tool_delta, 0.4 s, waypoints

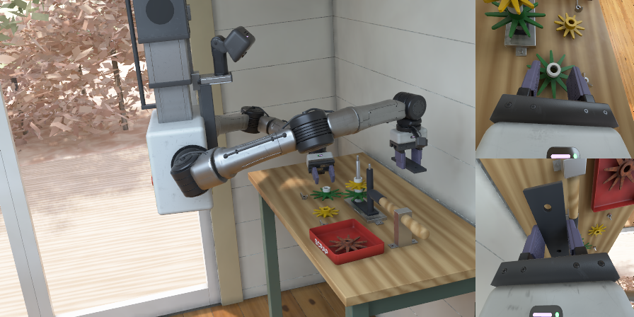R 448 635 1631, 0 100 0, -97 0 -25, 39. L 241 803 1982, 7 47 -88, -100 0 -8, 48. Base. Camera 868, -3 33 94, 100 10 0

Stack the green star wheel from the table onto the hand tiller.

R500500499500500500490 L490500535500500500500 B500500500
